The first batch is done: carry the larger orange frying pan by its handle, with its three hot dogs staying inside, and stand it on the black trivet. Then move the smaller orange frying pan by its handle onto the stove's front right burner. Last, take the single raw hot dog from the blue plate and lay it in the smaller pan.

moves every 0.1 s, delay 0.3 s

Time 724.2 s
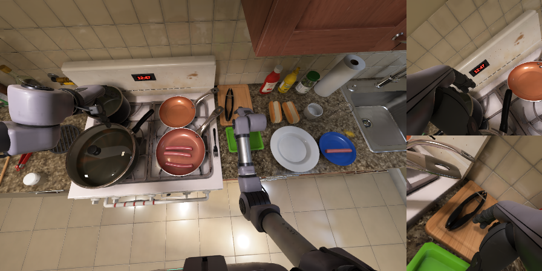C569 R549686344500600500493500600096t515488623i526605624m505606625r484606622l460602603e547644240 L419611317500600500507500400096t515512623i526395624m505394625r484394622l460398603e388511235

hold
Rt507504501i500503499m500501500
Rt537527501i501509496m500509499r500504499
Rt558557487i503525486m500522495r499514495l499505497
Rt551582467i504532477m500539482r497528485l498510493
Rt512589453i504530475m500536479r497531480l496517486
Rt487563463i502516485l496517484
Ri501505495m500507493r499510491l498507493
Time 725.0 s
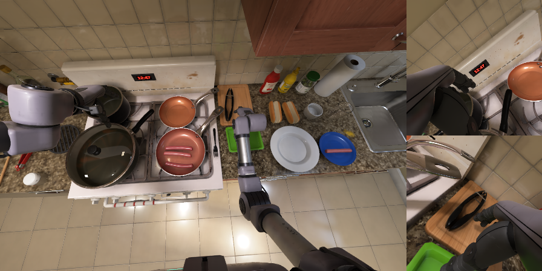C569 R549686344500600500493500600089t551511624i527614621m505616624r483611620l460603603e547644240 L419611317500600500507500400096t515512623i526395624m505394625r484394622l460398603e388511235

Rt490509496i500498501m500500499l499503496
Rt495503499i498481511m500488509r500496503
Rt501498502i496458512m500464516r502477513l502492506
Rt501497503i495449502m500449509r504454513l506472510
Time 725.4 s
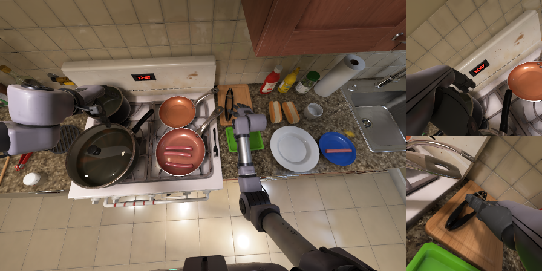C569 R549686344500600500493500600032t564599577i530641601m505651604r480642601l456621588e547644240 L419611317500600500507500400096t515512623i526395624m505394625r484394622l460398603e388511235

Ri496461493m500450498r504451504l509457504
Rt503496502m500468493r503462494l508461495
Ri500494496
Rm500495498r501492497
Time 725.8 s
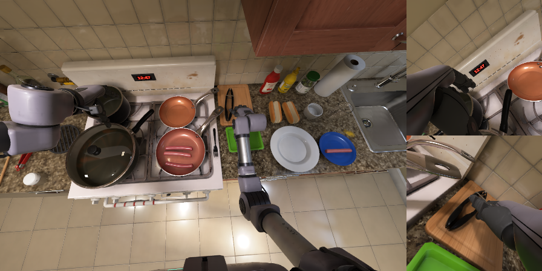C569 R549686344500600500493500600000t562599578i525592611m505607618r484608615l461600602e547644240 L419611317500600500507500400096t515512623i526395624m505394625r484394622l460398603e388511235

Rm500498499r500496498l501497497
R498495502501498501500 L495503497500498501500
R495487505502495502500 L487507493500495503500
R492477509504491503500 L477513486500491505500
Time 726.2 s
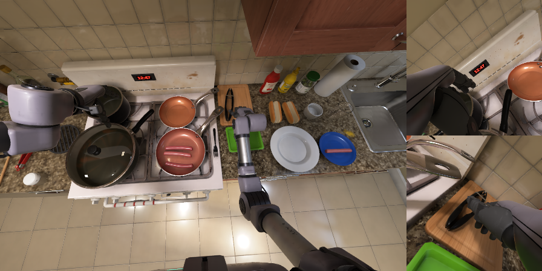C569 R549686344500600500493500600000t564596580i524581605m505585612r486581607l467570594e547644240 L419611317500600500507500400096t515512623i526395624m505394625r484394622l460398603e388511235

R488468511505488505500 L468518478499487507500
R487465511506486505500 L464521473498485508500
R486464510507484505500 L462521471497485509500
R486467508507484504500 L462519470497485510500
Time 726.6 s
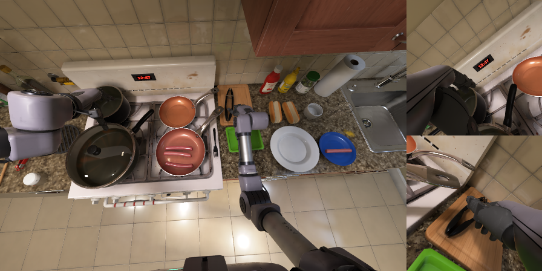C569 R547681346497600503486497599000t564595580i524581605m505584611r486578606l467568591e547644241 L413614314496600500514501401096t515512623i526395624m505394625r484394622l460398603e384516233

R486469506507484503500 L462517471497485510500
R486472505508484503500 L462516470497484510500
R487475503508484502500 L463515470497484510500
R488479502507485502500 L470512474497487508500
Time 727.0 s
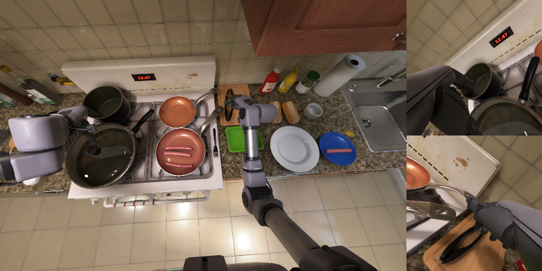C569 R541667350489599511466486593000t564595580i524581605m505584611r486578606l467568591e550642246 L398622302485599495535501406096t515512623i526395624m505394625r484394622l460398603e371531223

R488482501507484502500 L479509481497491506500
R489487500507484502500 L489505490498495504500
R490492499507484502500
R492502497505484502500 L499500499
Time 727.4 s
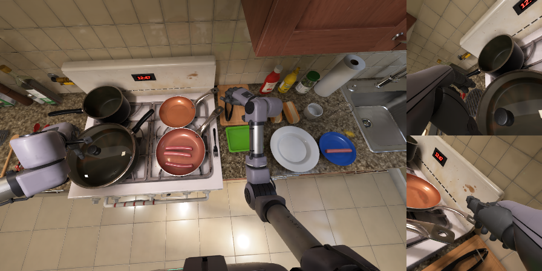C569 R535656352483597518446475581000t564595580i524581605m505584611r486578606l467568591e552641249 L383628290475596487553503416096t515512623i526395624m505394625r484394622l460398603e363550212

R494511496505484503500
R496516496503486503500
R498517496502490502500
R500512498501495502500
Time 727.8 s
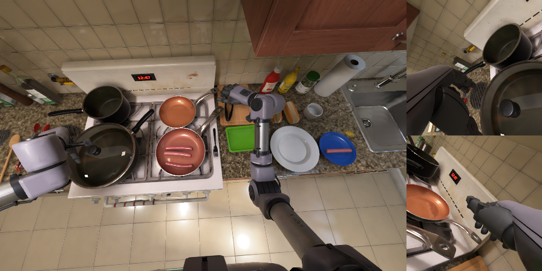C569 R531653352476594523430467563000t564595580i524581605m505584611r486578606l467568591e556640251 L380629287473595484557503418096t515512623i526395624m505394625r484394622l460398603e362552211

R501506499500498501500
hold
hold
hold
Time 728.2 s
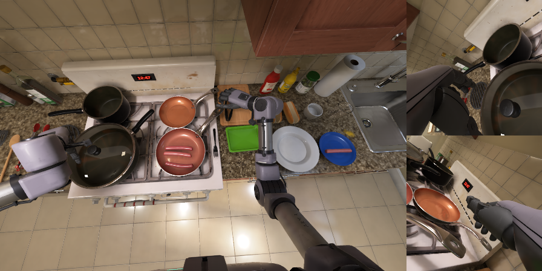C569 R529659350470593522422463551000t564595580i524581605m505584611r486578606l467568591e561640251 L380629287473595484557503418096t515512623i526395624m505394625r484394622l460398603e362553211

B498505501
B494517503
R498501499 B489532506
B485544509
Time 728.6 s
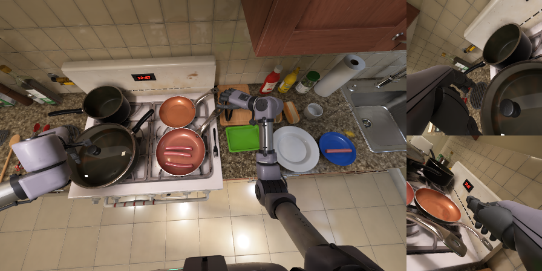C569 R530659350470593522422463550000t564595580i524581605m505584611r486578606l467568591e561640251 L380629287473595484557503418096t515512623i526395624m505394625r484394622l460398603e362552211

B484548510
B486544509
B490532506
B495515503
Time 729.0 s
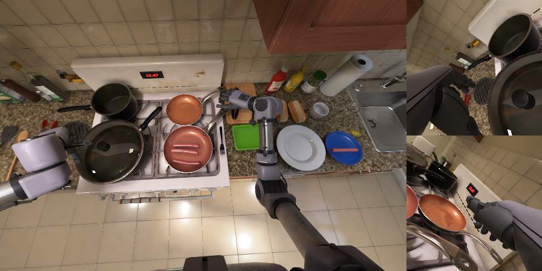C569 R530659350469593522422463550000t564595580i524581605m505584611r486578606l467568591e561640251 L381629287473595484557503418096t515512623i526395624m505394625r484394622l460398603e362552211

hold
hold
hold
hold
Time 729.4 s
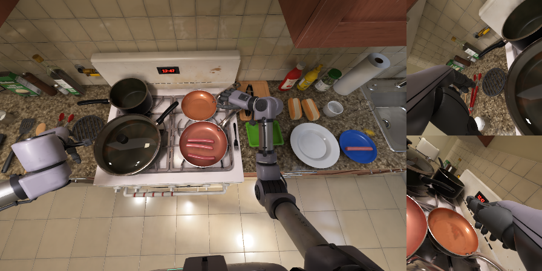C569 R529660350469593522422463551000t564595580i524581605m505584611r486578606l467568591e561640251 L380629287472595484557503418096t515512623i526395624m505394625r484394622l460398603e363553211

hold
R501512500i500496499m500496498r500496498l501497498
R501525500i500494496m500493495r500494495l501495496
R501537499t499501500i500494496m500493495r500494495
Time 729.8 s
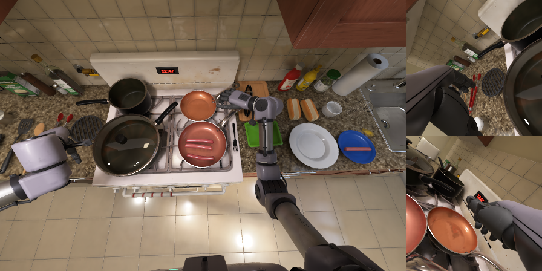C569 R530659350470593522422463550000t564595580i524581605m505584611r486578606l467568591e561640251 L380629287473595484557503418096t515512623i526395624m505394625r484394622l460398603e362552211

R501541499t497502500i500495497m500494496r500495497l501496497
R502539499t500501500i500497500m500497500r500497500l500498500
R502535499t501500500
R503530498
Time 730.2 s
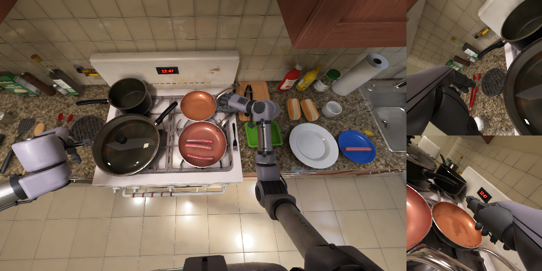C569 R530668350469593522422463550000t564595580i524575601m505578607r486573602l468564588e561641250 L380629287473595484557503418096t515512623i526395624m505394625r484394622l460398603e362552211

R503525496
R506517494
R507510492
R506504494
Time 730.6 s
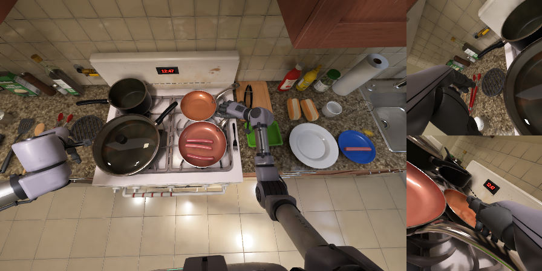C569 R531683350469593522422463550000t564596580i523572601m505575607r487570601l468562588e562641249 L380629287473595484557503418096t515512623i526395624m505394625r484394622l460398603e362552211

hold
hold
hold
Ri500496497m500496497r500495497
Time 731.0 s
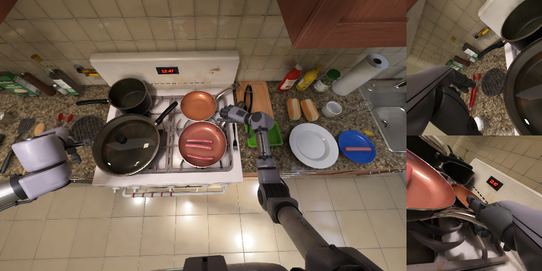C569 R533688347470593522422462550000t564596580i523572601m505575607r487570601l468562588e564642247 L380629287473595484557503418096t515512623i526395624m505394625r484394622l460398603e362552211

Ri499489491m500488490r501489491
Rr501489491
Ri499491491m500490490r501490490
Ri500493490m500492489r500492489
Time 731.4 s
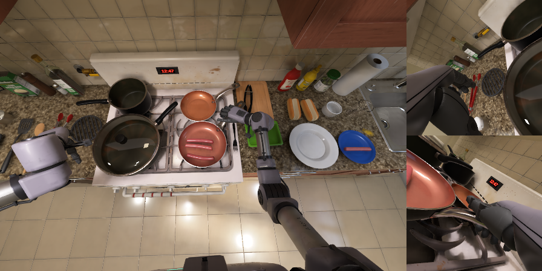C569 R533688347470593522422463550000t564596580i523570600m505573605r487567600l468562588e564642247 L380629287473595484557503418096t515512623i526395624m505394625r484394622l460398603e362552211

Ri500494490m500493489r500494489
Ri500494490m500493489r500494489
Ri500494489m500493488r500494489
Ri500494489m500493488r500494488
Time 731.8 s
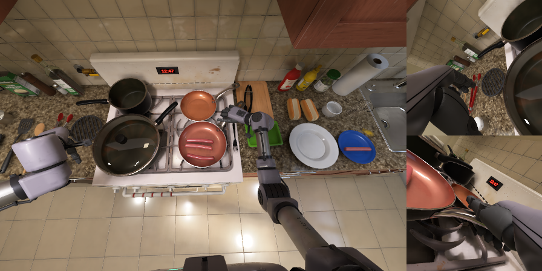C569 R533688347470593522422463550000t564596580i522557585m505558589r488553584l468562588e564642247 L380629287473595484557503418096t515512623i526395624m505394625r484394622l460398603e362552211

Ri500500499m500494488r500495488
Ri500500499m500501500r500501500l500497498
Rt499500500i500500499m500500499r500501500
Ri500500498m500500499r500500499l501497498
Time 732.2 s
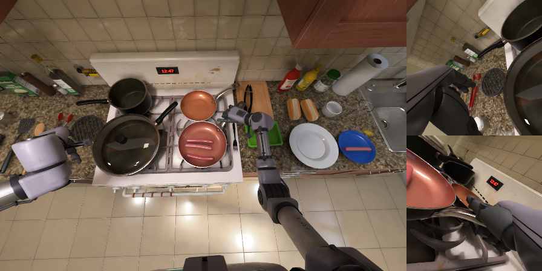C569 R533688347470593522422463550000t564596580i522550574m505550576r488547571l468562588e564642247 L380629287473595484557503418096t515512623i526395624m505394625r484394622l460398603e362552211

Rt498501500i500500498m500500498r500500499l501497497
Rt496502499i500500497m500500498r500500498l501497497
Rm500500498r500500498l501497497
Ri500499497m500500497
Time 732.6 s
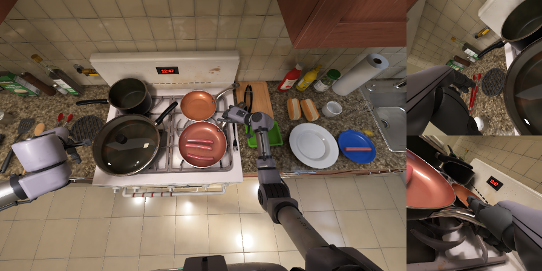C569 R533688347469593522422462550000t563596580i522551575m505549572r488547568l469558585e564642247 L380629287473595484557503418096t515512623i526395624m505394625r484394622l460398603e362552211

Rt496501499i500499497m500500497r500500497
Rt496501499m500500497l500499499
Rt496501499i500499497m500500497r500500498l500499499
Rt497501500i500500497m500500497r500500498
Rt498501500i500500497m500500497r500500498l500499499
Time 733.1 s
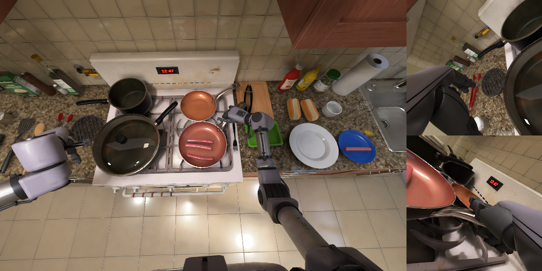C569 R533688347469593522422462550000t556599578i522549572m505549569r488547565l470555582e564642247 L380629287473595484557503418096t515512623i526395624m505394625r484394622l460398603e362552211

Ri500500497m500500497r500500498l500499499
Rt502499501m500500497r500500498
Rt505498501i500500497m500500497r500500498l500499499
Rt508497502i500500497r500500498l500499499
Rt508496501m500500497r500500498
Ri500500498m500500498l500499499
Ri500500498m500500498
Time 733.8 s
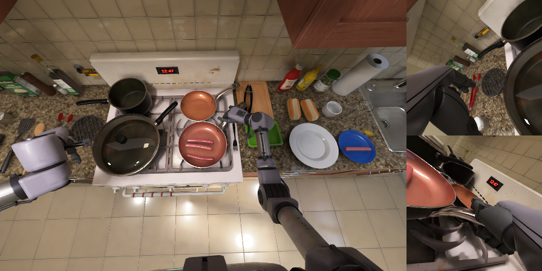C569 R533688347469593522422462550000t556599578i522548570m505548566r488547562l470554580e564642247 L380629287473595484557503418096t515512623i526395624m505394625r484394622l460398603e362552211

Ri500500499m500500499l500498498
hold
Ri500500498m500500498r500500498l500499499
Ri500500499m500500499r500501500l500499498
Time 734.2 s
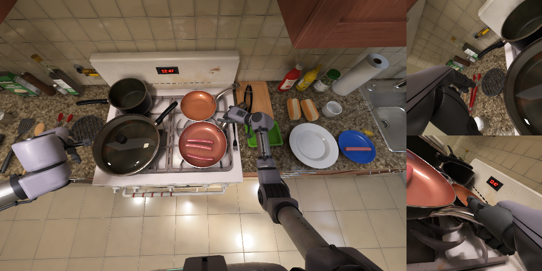C569 R533688347469593522422462550000t564595579i522547569m505547565r488547560l470552578e564642247 L380629287473595484557503418096t515512623i526395624m505394625r484394622l460398603e362552211

Rl500499498
Ri500500498r500500499
Ri500500499r500500499l500499498
Ri500500497m500501497r500500498l500499499
Ri500500499m500501499r500501500l500499498
Ri500500498l500499498
R501499501m500501499r500500499
R501498501r500500499l500499498
R501498501i500500497m500501497r500501498
Rr500501498
Ri500500497m500501497l500499499
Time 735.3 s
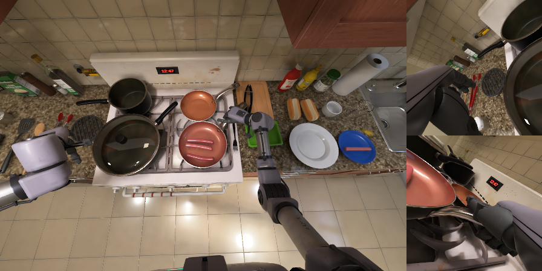C569 R533688347469593522422462550000t565595579i522546569m505547565r488547560l471550573e564642247 L380629287473595484557503418096t515512623i526395624m505394625r484394622l460398603e362552211

Ri500500497m500501497
Rr500501498l500499499
Ri500500497m500501497l500499499
hold
Ri500500497m500501497r500501498l500499499
Rl500499499
Ri500500497
Rm500501497r500501498l500499499
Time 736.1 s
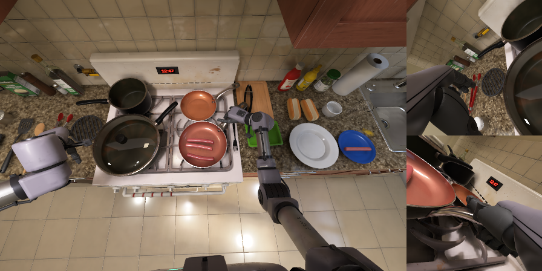C569 R533688347469593522422462550000t565595579i522544566m505546563r488546558l471547570e564642247 L380629287473595484557503418096t515512623i526395624m505394625r484394622l460398603e362552211

hold
Ri500500497l500499499
R500497501499500501500m500501497r500501498
R499495501498499502500l500500499
R499493501498499503500i500501497l500500499
R499492501497498504500r500501498
R498490501496498505500i500501496l500500499
R498488502496498506500t499501500m500501496
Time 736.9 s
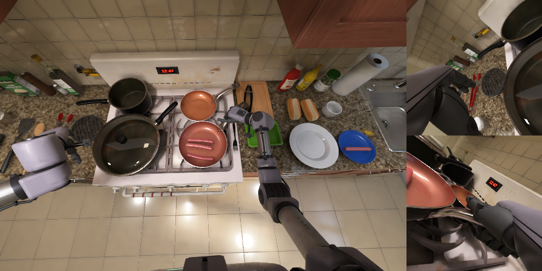C569 R533687347468592521422461550000t565595579i522543566m505546563r488546558l471546569e564642247 L380629287473595484557503418096t515512623i526395624m505394625r484394622l460398603e362552211

R499485501496499506500t496502500l500500499
R500481499496500506500t494503499l500500499
R502471498495501506500t493503499
R504463496495503505500t494503499l500500499
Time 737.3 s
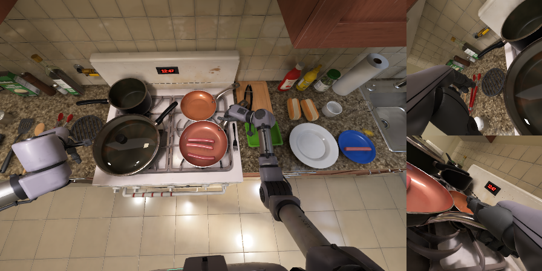C569 R532683348463591519423458549000t564596579i522541567m505545564r488545558l471546568e566641249 L380629287473595484557503418096t515512623i526395624m505394625r484394622l460398603e362552211

R510456494495507504500t496502499l500500499
R517454490496511504500t497501499
R523452487496514504500l500500499
R526452486496516504500l500500499
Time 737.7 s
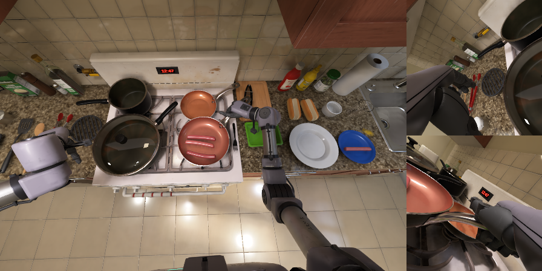C569 R534670346462590520427457553000t556599578i521541567m505544564r488545558l471547566e568642245 L380629287473595484557503418096t515512623i526395624m505394625r484394622l460398603e362553211

R529456488497517504500
R533461492497518504500l500500499
R538470498497519504500l500500499
R542479504497519504500
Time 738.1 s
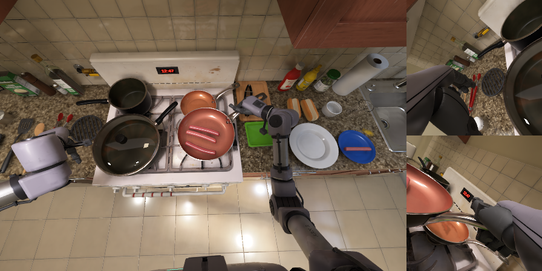C569 R543653341466590527438457566000t554600577i521541567m505544564r488545558l471547566e574644238 L380629287473595484557503418096t515512623i526395624m505394625r484394622l460398603e362553211

R546487507498519504500l500500499
R548491510498519504500l500500499
R547492511498518504500
R545493512499517503500l500500499
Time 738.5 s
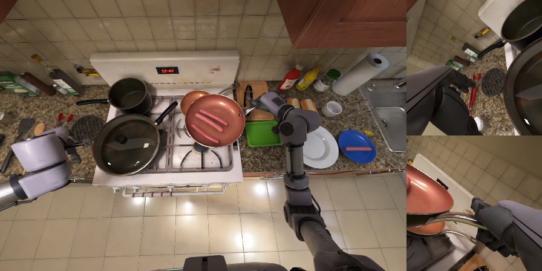C569 R560643341474590534458458580000t554600577i521541567m505544564r488545558l471547565e586643233 L380629287473595484557503418096t515512623i526395624m505394625r484394622l460398603e362553211

R537494510499515504500l500500499
R530495508499512504500
R520495506500508504500l500500499
Rl500500499
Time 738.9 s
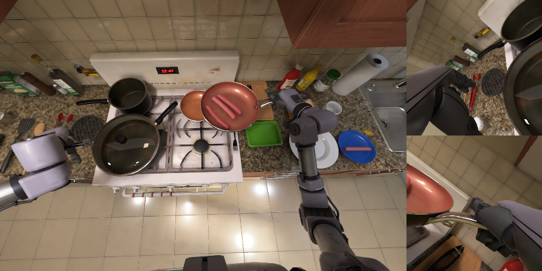C569 R579641346484591539478458588000t554600577i521541567m505544564r488545558l471547564e596639231 L380629287473595484557503418096t515512623i526395624m505394625r484394622l460398603e362553211

R502498501
Rl500500499
R500497501500500506500
Rl500500499
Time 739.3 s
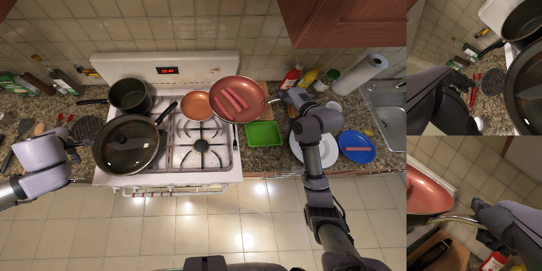C569 R586640347488591540487458590000t554600577i521541567m505544564r488545558l471547563e600637231 L380629287473595484557503418096t515512623i526395624m505394625r484394622l460398603e362552211

R500497501501500506500l500500499
R500498500501500506500
Rl500500499
R500497500500500506500l500500499
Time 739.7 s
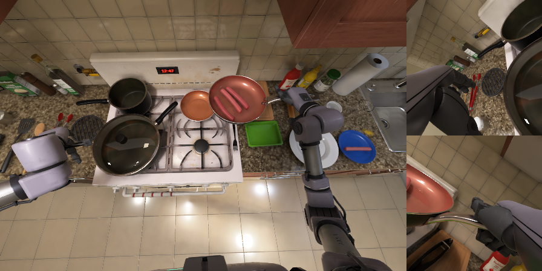C569 R586640348486590541487458590000t554600577i521541567m505544564r488545558l471548562e600637231 L380629287473595484557503418096t515512623i526395624m505394625r484394622l460398603e362552211

hold
Rl500500499
B500502500
Rl500500499 B501508502
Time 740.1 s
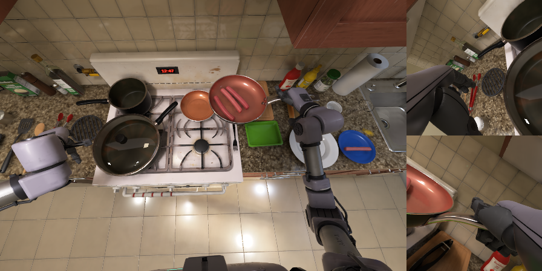C569 R586640347485590541488457589000t554600577i521541567m505544564r488545558l471548561e601637230 L380629287473595484557503418096t515512623i526395624m505394625r484394622l460398603e362552211

R499498501 B501519504
Rl500500499 B502530506
B502540508
Rl500500499 B503548510
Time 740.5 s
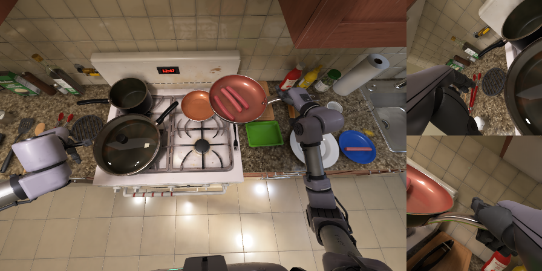C569 R586640347485590541488457589000t554600577i521541567m505544564r488545558l471548560e601637230 L381629287473595484557503418096t515512623i526395624m505394625r484394622l460398603e362552211

B503555511
Rl500500499 B504563513
B504566514
Rl500500499 B504569514
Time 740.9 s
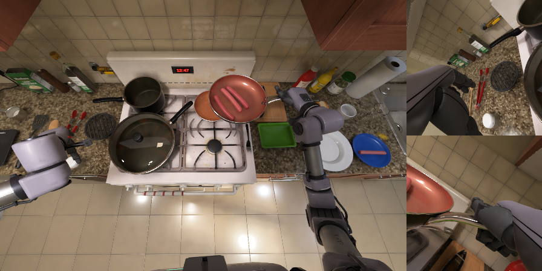C569 R586640348485590541488457590000t554600577i521541567m505544564r488545558l471548559e604637230 L381629287473595484557503418096t515512623i526395624m505394625r484394622l460398603e365552212

B504570514
Rl500500499 B504572515
B504570515
B503565513
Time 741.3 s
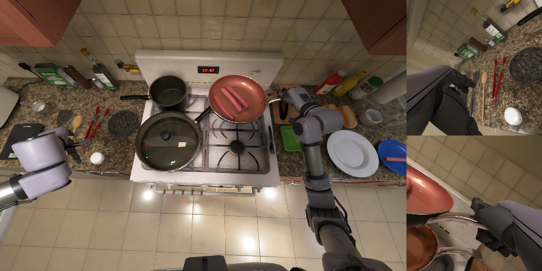C569 R586640348485590541488457590000t554600577i521541567m505544564r488545558l471549559e605637230 L381629287473595484557503418096t515512623i526395624m505394625r484394622l460398603e366552212

Rl500500499 B503561512
B503556511
B503549510
Rl500500499 B503540508
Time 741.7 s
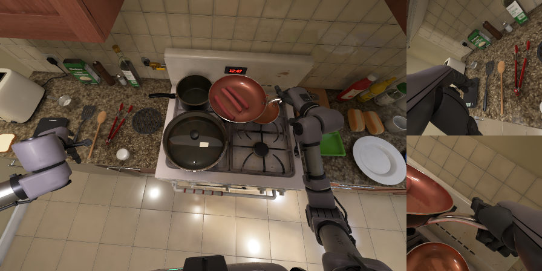C569 R586640348485590541488457590000t554600577i521541567m505544564r488545558l471549558e601637231 L380629287473595484557503418096t515512623i526395624m505394625r484394622l460398603e362552211

B502530507
B501520505
B500510502
B500505501
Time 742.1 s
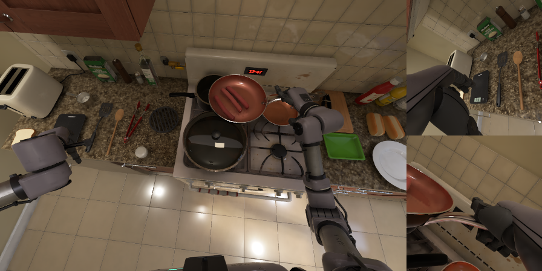C569 R586640347485590541488457590000t554600577i521541567m505544564r488545558l471549558e603637230 L380629287473595484557503418096t515512623i526395624m505394625r484394622l460398603e364553211

B500507501
B500514503
B499523504
B499531505
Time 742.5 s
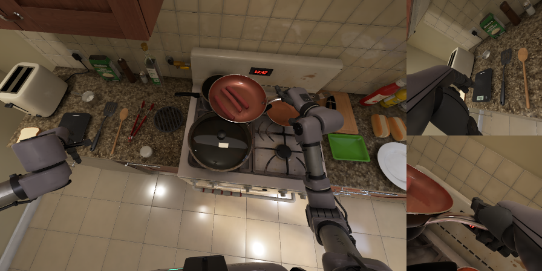C569 R586640348485590541488457590000t554600577i521541567m505544564r488545558l471549557e601637230 L381629287473595484557503418096t515512623i526395624m505394625r484394622l460398603e363553211

B498538506
B498544508
B498550509
B498554510
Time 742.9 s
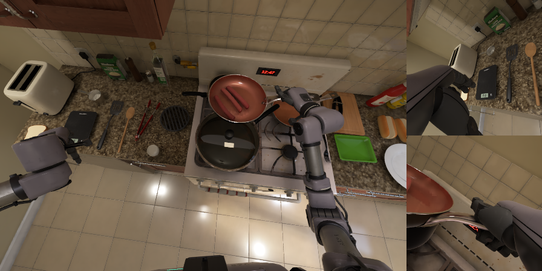C569 R586640348485590541488457590000t554600577i521541567m505544564r488545558l471549557e601637230 L381629287473595484557503418096t515512623i526395624m505394625r484394622l460398603e362552211

B497559511
B496564512
B496568512
B497570512
